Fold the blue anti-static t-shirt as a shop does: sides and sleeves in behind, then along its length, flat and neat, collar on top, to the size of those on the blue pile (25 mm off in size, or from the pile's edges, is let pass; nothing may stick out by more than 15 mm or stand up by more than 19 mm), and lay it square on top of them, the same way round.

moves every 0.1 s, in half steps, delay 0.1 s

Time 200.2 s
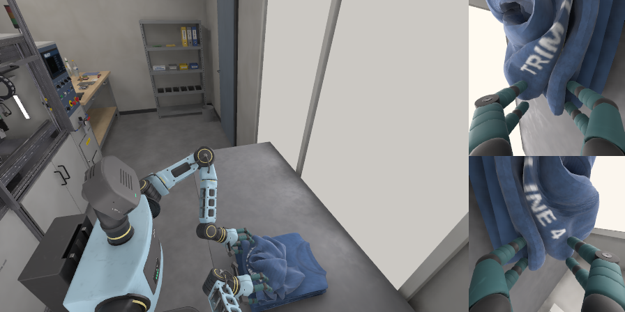C534 R527714349574564519562423516060t518462631i519538631m481538631r481462631e505645273 L515714399574564518438577484057t519537631i519463631m481463631r481537631e466628445

L498500498500500500500
hold
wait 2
R498502500t500505500i500495500m500495500r500505501 L498500500t500495500i500505500m500505500r500495500
R496504498 L496502498
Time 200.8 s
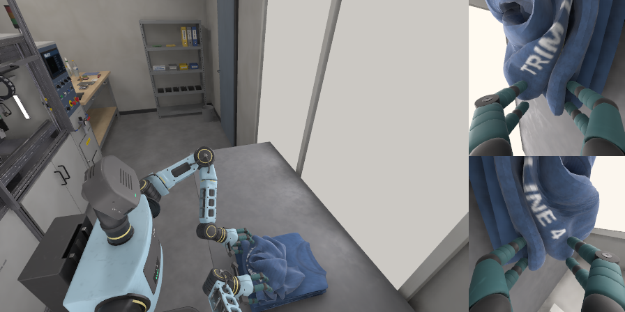C534 R527714349574564519562423516060t518462631i519538631m481538631r481462631e505645273 L515715399574564518438577484057t519537631i519463631m481463631r481537631e466629446

R494504498t500505500i500495500m500495500r500505501 L494504498t500495500i500505500m500505500r500495500
R494504498t500505500i500495500m500495500r500505500 L494504498t500495500i500505500m500505500r500495500
R494504498t500505500i500495500m500495500r500505500 L494504498t500495500i500505500m500505500r500495500
R494506498t500505500i500495500m500495500r500506500 L494504498t500495500i500505500m500505500r500495500
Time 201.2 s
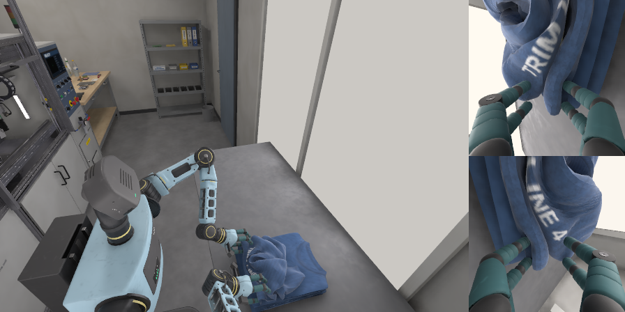C534 R527715349574564519562423516047t518469631i519532631m481532631r481468631e505646273 L514715399574564518438577484044t519530631i519469631m481469631r481531631e466629446

R494506498t500505500i500495500m500495500r500505500 L494506498t500495500i500505500m500505500r500495500
R494506498t500506500i500495500m500495500r500506500 L494506498t500495500i500505500m500505500r500495500
R494504498t500506500i500494500m500495500r500506500 L494504498t500496500i500505500m500505500r500495500
R494504498t500506500i500494500m500494500r500506500 L494504498t500496500i500505500m500505500r500495500
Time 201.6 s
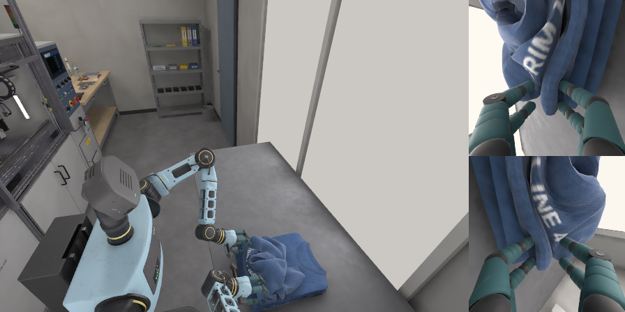C534 R526716348574564519562423516035t518475631i519526631m481527631r481475631e505646273 L513716399574564518438577484033t519524631i519475631m481475631r481525631e467630445

R492504498t500506500i500494500m500494500r500506500 L494504498t500496500i500505500m500505500r500495500
R494504498t500506500i500494500m500494500r500506500 L494504498t500496500i500505500m500505500r500495500
R494504498t500506500i500494500m500494500r500506500 L494504498t500496500i500506500m500505500r500495500
R494504498t500506500i500494500m500494500r500506500e500500506 L494504498t500496500i500506500m500505500r500495500
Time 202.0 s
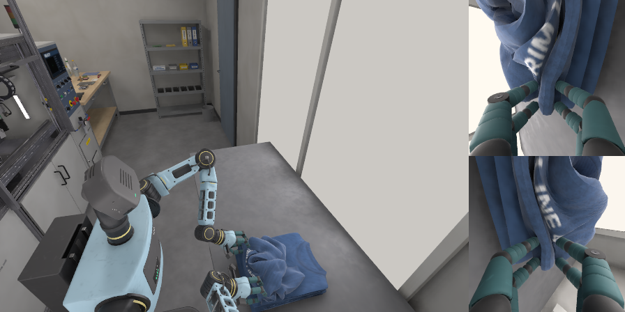C534 R525717348574564519562423516021t518482632i519520631m481520631r481482631e505647273 L512717399574564518438577484023t519519631i519480631m481481631r481519631e467631445

R494506498t500506500i500494500m500494500r500506500e502496504 L494504498t500496500i500506500m500505500r500495500
R494506498t500506500i500494500m500494500r500506500 L494504498t500496500i500506500m500505500r500495500
R494506498t500507499i500493499m500494499r500506499 L494506498t500496500i500506499m500505500r500495500
R494504498t500507499i500492499m500494499r500506499 L494504498t500495500i500507499m500505500r500495500
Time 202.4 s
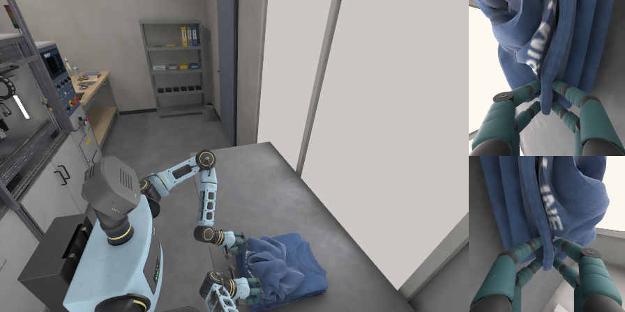C534 R524718348574564519562423516011t518488632i519516632m481514632r481488632e505647274 L512718398574564518438577484013t519515631i519486632m481486631r481514631e467632445

Rt500507499m500494499r500506499 Lt500495500i500507499m500505500r500494500
Rt500501499i500496498m500493499r500506499 Lt500495500m500506500r500494500
Rt500501499i500496498r500507499 Lt500494500i500507500m500506500r500494500
Rt500508497i500487495m500490496r500509496 Lt500493499i500503499m500507499r500493499
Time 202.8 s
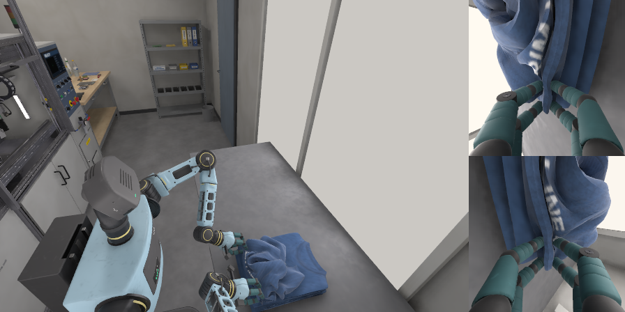C534 R524719348574564519562423516010t518490632i519516633m481514633r481490632e505648274 L511719398574564518438577484007t519512632i519488632m481489632r481511632e468632445

Rt500519491i500471486m500474486r500524486 Lt500498499m500509499r500491499
Rt500528483i500459473m500461473r500536473 Lt500492497i500513495m500512495r500488495
Rt500529481i500456468m500458468r500539469 Lt500481491i500529485m500527484r500472484
Rr500538470 Lt500472483i500541472m500540470r500460470
Rt500527482 Lt500470480i500543466m500543465r500457464
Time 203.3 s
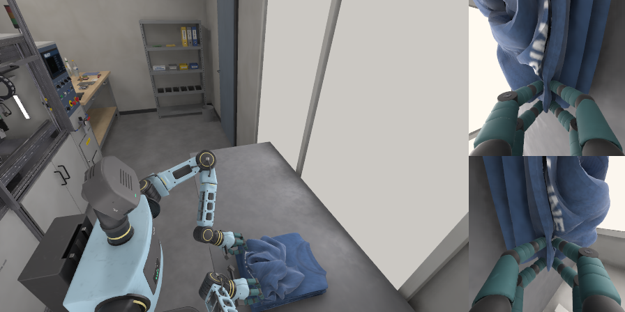C534 R524719348574564519562423516003t518494631i519513632m481512632r481493630e505648274 L511719398574564518438577484003t519510632i519490632m481491633r481509633e468632445

hold
Li500542467r500458465
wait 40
Lt500471483i500510493m500508495r500492495
Li500493499m500505497r500495497
Li500493498m500506496
Li500497498m500508496r500493496
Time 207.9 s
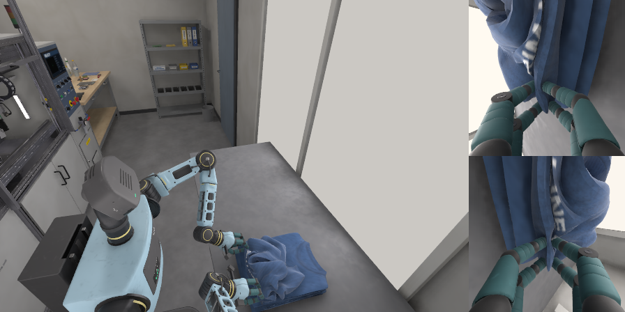C534 R524719348574564519562423516002t518494630i519513632m481512632r481493630e505648274 L511719398574564518438577484002t519495625i519477633m481489633r481509632e468632445

hold
Lm500510495r500493496
Lm500511495r500493496
Lr500492496
Lm500512495r500492495
Li500507499
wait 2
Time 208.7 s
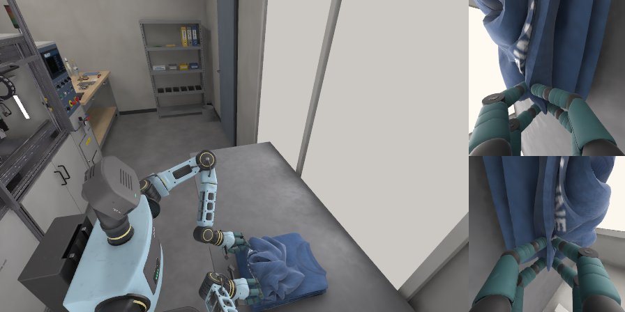C534 R524719348574564519562423516002t518494630i519513632m481512632r481493630e505648274 L511719398574564518438577484000t519486620i519470632m481488632r481508629e468632445

Rt500526484i500463476m500465477r500532478
Rt500526485i500499498m500489495r500507496
Ri500508499
Ri500507498
Ri500498498r500508495
hold
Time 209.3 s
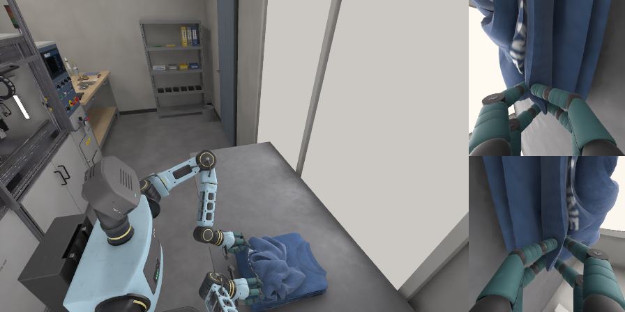C534 R524719348574564519562423516004t518509623i519529633m481515632r481493630e505648274 L511719398574564518438577484000t519486619i519470632m481488632r481508629e468632445

hold
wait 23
Lt500522512i500501499
Lt500522511
Lt500521509m500512495
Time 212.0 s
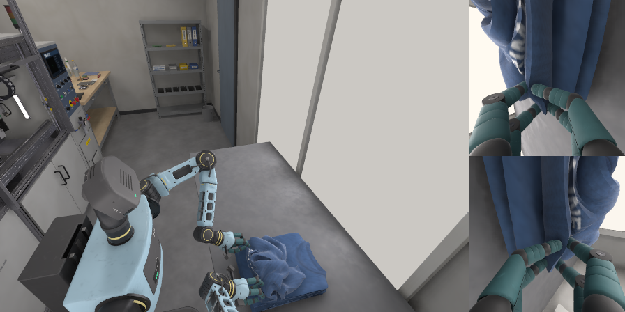C534 R524719348574564519562423516002t518513621i519531633m481515632r481493629e505648274 L511719398574564518438577484003t519490622i519471632m481488632r481507629e468632445

hold
hold
hold
hold
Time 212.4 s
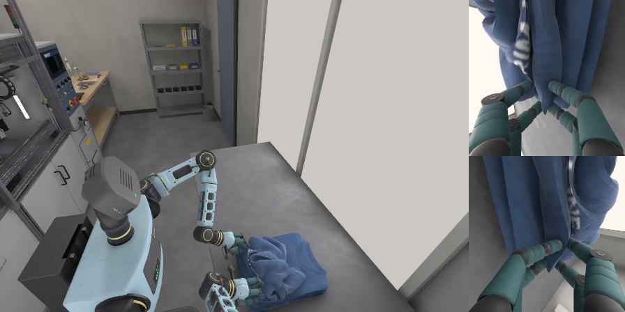C534 R524719348574564519562423516002t518513621i519531633m481515632r481493629e505648274 L511719398574564518438577484023t519510631i519471632m481489631r481508629e468632445

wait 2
Rt500479509i500497498
hold
Rt500480508i500498499
Rm500486494 Lm500511495
hold
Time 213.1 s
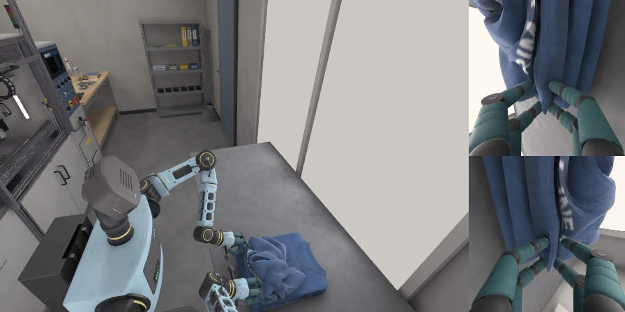C534 R524719348574564519562423516019t518493630i519528631m481514632r481493629e505648274 L511719398574564518438577484023t519510631i519471632m481489631r481508629e468632445

hold
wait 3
R498492498 L498494498
R496486498 L498486498
R496478498 L498478498
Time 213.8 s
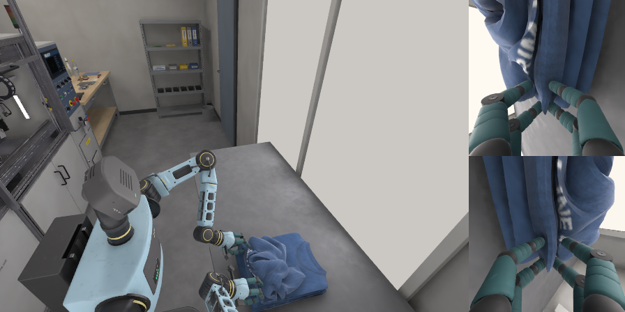C534 R524718348574564519562423516023t518490631i519529631m481513632r481492629e505647274 L511719398574564518438577484023t519510631i519471632m481489631r481508629e467632445

R496474500 L496474500
R498470500 L496470500
R496468500 L496470500
R498466498 L498466498
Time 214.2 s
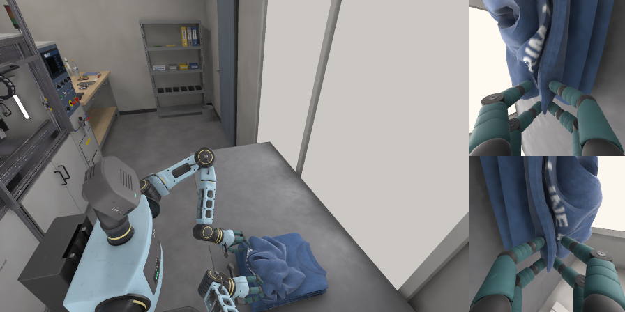C534 R523714348574564519562423516023t518489631i519529631m481513632r481492629e505646273 L511715398574564518438576484023t519511631i519471632m481489631r481508629e466629446

R496466498 L498466498
R496464498 L496464498
R496464498e498476496 L496464498
R498464498 L496464500
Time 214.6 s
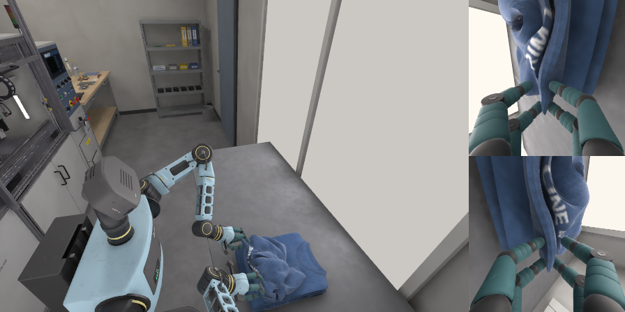C534 R523709348574564519562423516023t518489631i519529631m481513632r481492629e505643271 L511709398574564518438576484023t519511631i519471632m481489631r481508629e464625447

R498466500 L496466500
R498468500 L498468500
R496472498 L498470498
R496474498 L498474498
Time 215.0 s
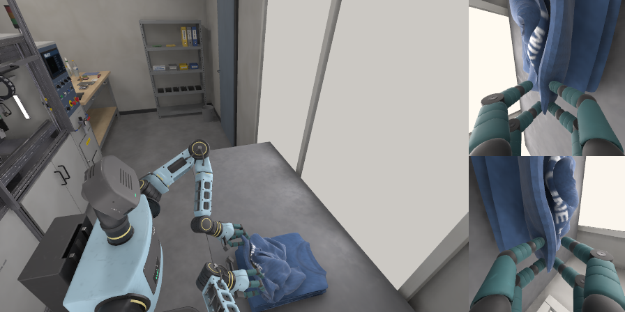C534 R523703348574564519562423516023t518489631i519529631m481513632r481492629e504639270 L510703398574564518438576483023t519511631i519471632m481489631r481508629e461622449

R498478498 L498478498
R498486500
R498492500 L498492500
hold
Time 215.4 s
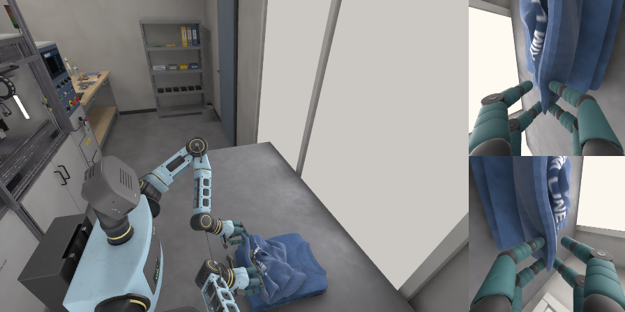C534 R523699347574564519562423516023t518489631i519529631m481513632r481492629e504637269 L510699398574564518438576483023t519511631i519471632m481489631r481508629e459619449

L498498500
hold
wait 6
Lt500497500i500503500
Lt500491496i500508501
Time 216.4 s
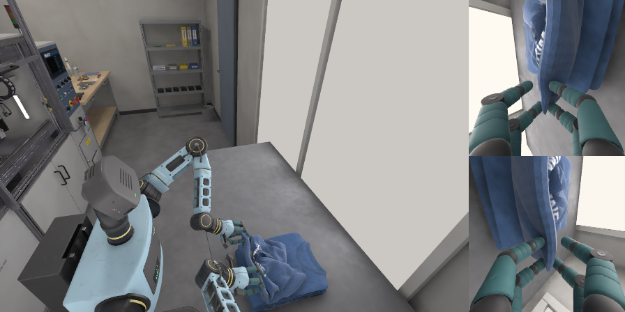C534 R523699348574564519562423516023t518489631i519529631m481513632r481492629e504637269 L510699398574564518438577484023t519511631i519471632m481489631r481508629e459619449

Li500514497
Lt500494498i500515497
Li500515496
Li500513497
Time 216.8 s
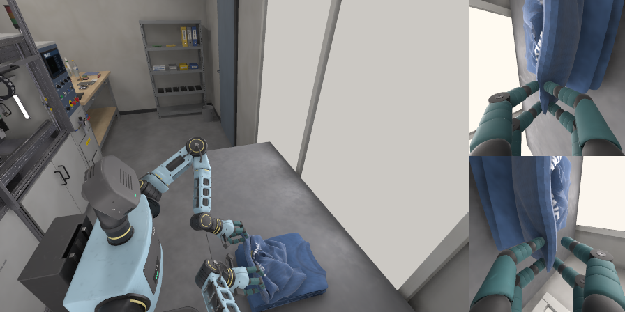C534 R523699348574564519562423516023t518489631i519529631m481513632r481492629e504637269 L510699398574564518438577484004t519503629i519483630m481489631r481508629e459619449

Lt500498499i500513496
Li500513496
Li500513495
Li500513495
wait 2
Rt500509497i500491501
Ri500486498
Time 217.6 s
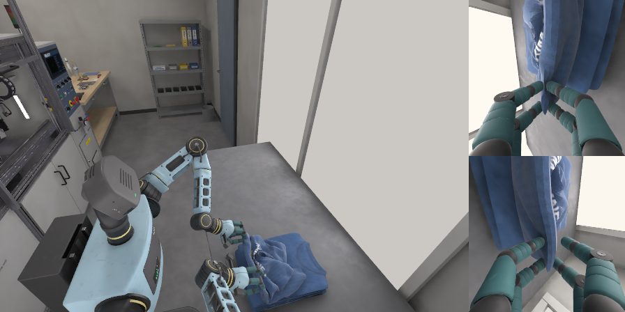C534 R523699348574564519562423516022t518490631i519528631m481513632r481492629e504637269 L510699398574564518438577484002t519506630i519488630m481489631r481508629e459619449

Ri500486497
Ri500486496
Ri500487497
Ri500488497
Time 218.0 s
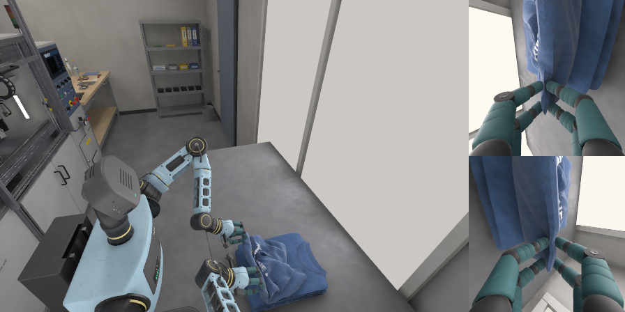C534 R523699348574564519562423516005t518496629i519517630m481513632r481492629e504637269 L510699398574564518438577484001t519506630i519488630m481489631r481508629e459619449

Ri500487496
Ri500487496
Ri500486495
hold
Ri500486495
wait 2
R500492500500500502500 L498490498500500502500
R500482500500500504500 L500482500500500504500
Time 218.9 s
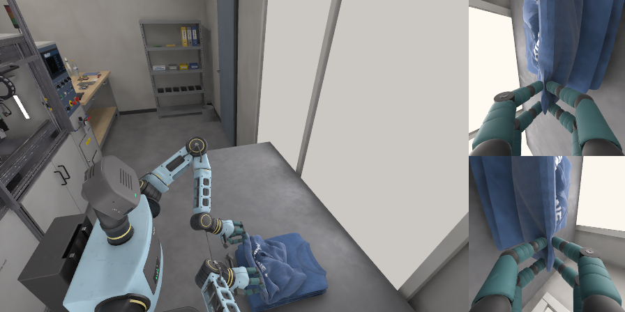C534 R523699348574564519562423516003t518493630i519513631m481513632r481492629e504637269 L510699398574564518438577484001t519506630i519488630m481489631r481508629e459619449

R502474500 L500474500500500504500
R502470500500500504500e496476492 L502470500
R504466502 L504466502500500502500
R506464502 L506464502500500504500
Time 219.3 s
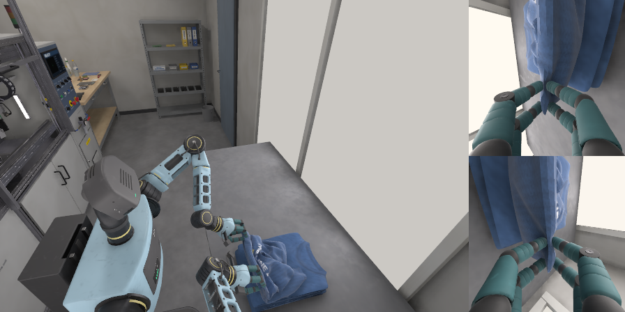C534 R523695348573566519564425516003t518493630i519513631m481513632r481492629e503635268 L511695398573566518436575484001t519506630i519488630m481489631r481508629e457617450

R508460502498502502500 L506460504
R508456502498502504500 L508456502500500504500
R510452502 L510452504
R510450504500500504500 L510450504500500502500
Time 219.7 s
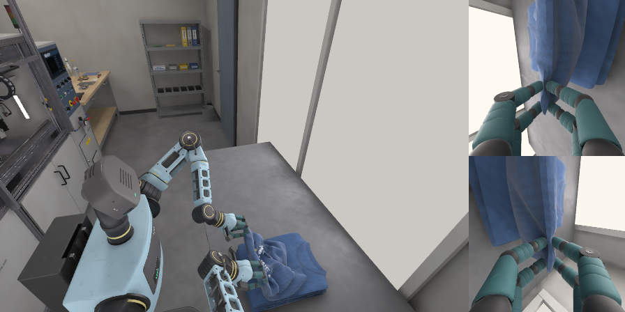C534 R525688348572567518565426516003t518493630i519513631m481513632r481492629e503631267 L512689399572568518434574484001t519506630i519488630m481489631r481508629e453613452

R512448503 L512448503498500502500
R514446503498500504500 L514446503498500504500
R514444503e492472492 L516444503498500504500
R516442505498500504500e492472496 L516442505500500504500
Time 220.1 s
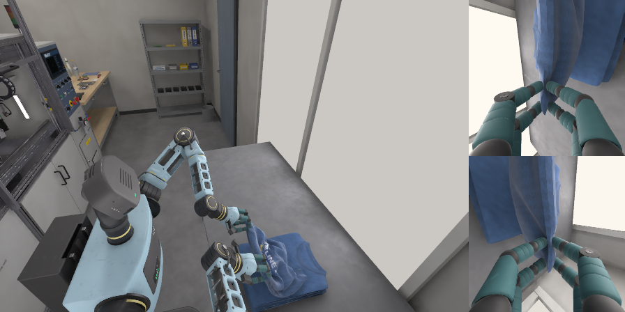C534 R527680349570569518567428516003t518493630i519513631m481513632r481492629e501627265 L514680399570569517433572483001t519506630i519488630m481489631r481508629e448610453

R518442505e492474496 L518442503500500504500
R520440505500500504500e492476498 L520440505500500504500
R522438505500500504500e492476500 L522438505498500504500
R524438505498500506500 L524438507498498506500
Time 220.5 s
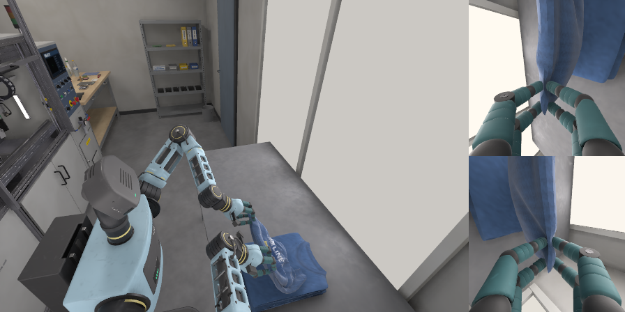C534 R531670350568571517569430517003t518493630i519513631m481513632r481492629e500623265 L518670400568571517431570483001t519506630i519489630m481489631r481508629e444607454

R528438507498500506500 L528438507
R530438507 L530438507498500504500e495482488
R530440507498500504500 L532440506498500504500
R530440507498500504500 L530440509498500504500
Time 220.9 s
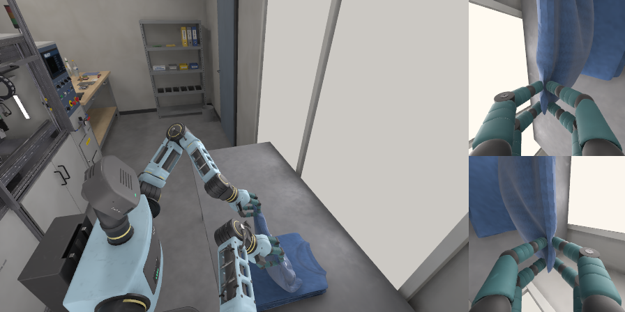C534 R536659351565574516572432517003t518493630i519512631m481513632r481492629e499619266 L523659402566574517429568482001t519506630i519489630m481489631r481508629e442604453

R530442507500500504500 L530440509500500504500
R530442507500500504500 L530442509500500504500
R530444507 L530444507500500504500
R528446507500500502500 L528446507m500511494
